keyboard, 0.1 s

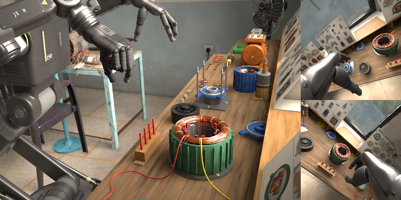R -90 242 725, 3 100 -1, 95 -3 -30, 13, tips 15 26 125, 15 64 125, 6 44 74, -10 40 66, -21 39 60. L 1 196 962, 0 100 0, -98 0 21, 96, tips 15 12 123, 21 -106 124, 4 -106 125, -13 -107 122, -28 -104 102. Base. Camera 488, -2 39 92, 100 6 0

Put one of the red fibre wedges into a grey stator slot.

R> d11 f10 w12 e1 x1 thumb 0 4 0
